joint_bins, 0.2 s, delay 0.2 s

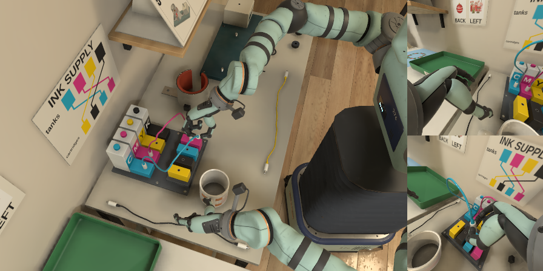R joints 117 31 -76 69 92 -73 106, 672 89 984, 4 42 -91, 99 -11 -1, 2, tips 15 28 90, 15 49 91, 6 37 54. L joints 86 82 -68 99 72 -40 113, 686 267 938, 37 -65 -67, -87 -49 0, 48, tips 13 2 104, 12 -80 104, 5 -37 62. Torso joints 130. Base. Camera 652 520 1739, 1 -50 -87, -100 -1 0

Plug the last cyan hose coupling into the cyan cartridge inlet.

116 125 127 119 119 141 113 0 129 129 127 128 126 127 128 129 127 124 124 129 123 122 137 128 151 128 128 128 128 128 128 128 128 128 128 128 128 128
